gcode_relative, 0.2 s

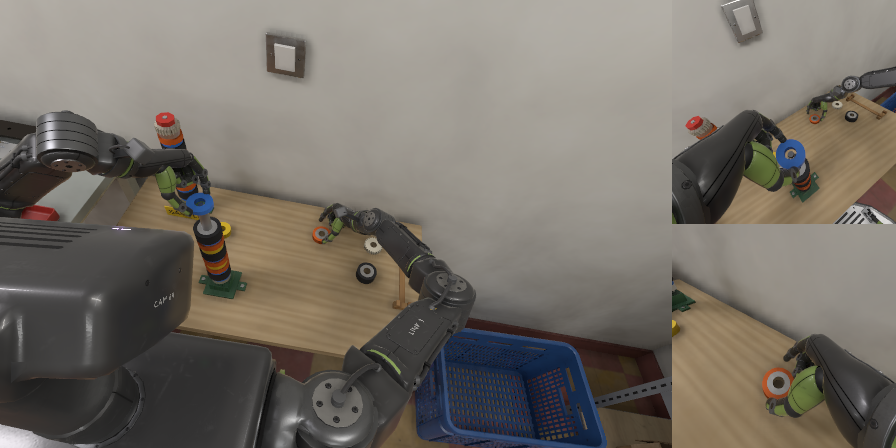R 598 -173 34, -13 49 -86, 97 25 0, 43, tips 15 7 124, 15 87 126, 6 43 74, -10 40 66, -21 39 60. L 392 73 342, -11 -38 -92, -97 25 1, 27, tips 15 -17 124, 15 -74 125, 7 -45 62, -10 -43 56, -22 -42 51. Base. Camera -17 -174 868, 61 -3 -79, 11 -99 13

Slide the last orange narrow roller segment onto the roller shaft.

T1 G91 G1 X0.2 Y-0.4 Z-12.5 A0.0 B0.0 C0.0 S37.6
T1 M100 (thumb) 0.0 2.6 0.0
T1 M100 (index) 0.0 -3.0 0.0
T2 G91 G1 X0.3 Y0.2 Z-19.9 A0.0 B0.1 C1.6 S11.5
